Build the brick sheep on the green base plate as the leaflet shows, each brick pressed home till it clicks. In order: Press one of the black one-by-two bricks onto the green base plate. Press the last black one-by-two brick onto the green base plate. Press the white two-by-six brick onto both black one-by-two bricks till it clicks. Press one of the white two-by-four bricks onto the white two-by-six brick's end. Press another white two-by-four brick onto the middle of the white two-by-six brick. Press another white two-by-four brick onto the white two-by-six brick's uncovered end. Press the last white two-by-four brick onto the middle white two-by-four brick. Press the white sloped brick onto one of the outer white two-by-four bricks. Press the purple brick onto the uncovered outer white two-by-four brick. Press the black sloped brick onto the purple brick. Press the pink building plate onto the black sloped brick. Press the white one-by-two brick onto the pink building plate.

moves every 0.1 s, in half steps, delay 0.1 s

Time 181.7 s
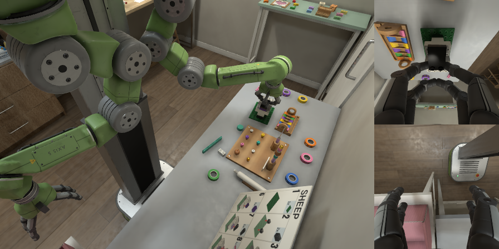C549 R395669309500600500560500580126t518426647i518574647m482574647r482426647e449612363 L593665433524589539415500552024t519520646i518479646m482495641r482505641e504622422

Li502548470
Li502548470
Li502548470
Li502548470
Li502548470
Li502548470
Li502548470
Li502548470
Li502548470
L500500504498498500500i502548470
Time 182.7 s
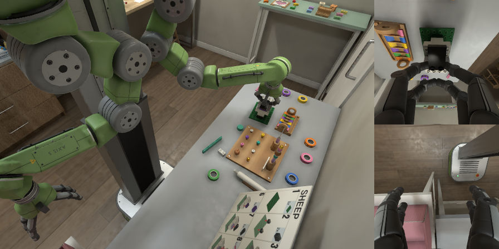C549 R395669309500600500560500580126t518426647i518574647m482574647r482426647e449612363 L593665434523589540415499552024t519520646i518479646m482495641r482505641e504622422

L501500506i502548470
L502500504498500500500i502548470
Li502548470
L498502500i502548470
Li502548470
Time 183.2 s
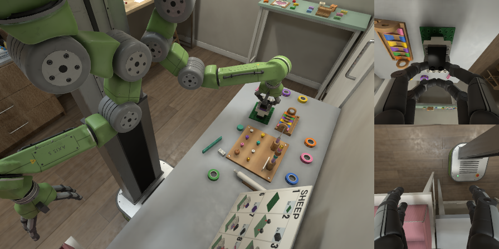C549 R395669309500600500560500580126t518426647i518574647m482574647r482426647e449612363 L594666435523589538414500552024t519520646i518479646m482495641r482505641e504622423

L498502500i502548470
Li502548470
L498502500i502548470
L498502500i502548470
L498504500i502548470
L498508500i502548470
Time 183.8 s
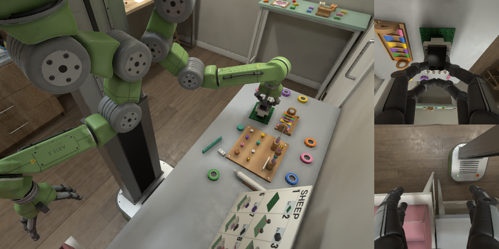C549 R395669309500600500560500580126t518426647i518574647m482574647r482426647e449612363 L593666434523589538414500552024t518520646i518479646m482495641r482505641e504622423

L498512500498500502500i502548470
L498516498i502548470
L496522498496500504500t500466482i502548470
L496526498i502548470
L496530496498500504500
